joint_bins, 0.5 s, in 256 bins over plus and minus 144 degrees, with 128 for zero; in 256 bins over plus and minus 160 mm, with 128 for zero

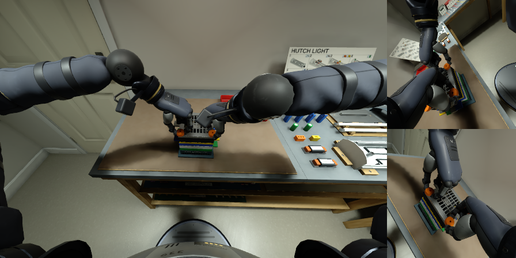R joints 117 41 -97 137 75 -72 78, 398 -62 150, 0 1 -100, 92 39 1, 7, tips 15 31 124, 16 62 125, 6 45 63, -10 42 56, -21 41 51. L joints 104 44 -89 118 112 -59 -14, 402 42 151, 0 1 -100, -5 100 1, 7, tips 16 -31 124, 15 -61 125, 7 -45 63, -10 -43 56, -21 -41 52. Torso joints 616. Base. Head 0 48. Camera 128 0 466, 67 0 -74, 0 -100 0

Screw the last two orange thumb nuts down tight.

135 108 123 118 144 106 179 0 127 129 128 128 127 128 128 128 128 128 128 128 128 129 128 121 114 135 109 143 99 78 0 129 127 128 128 129 128 128 128 128 128 128 128 128 127 127 128 128 128 128 128 128
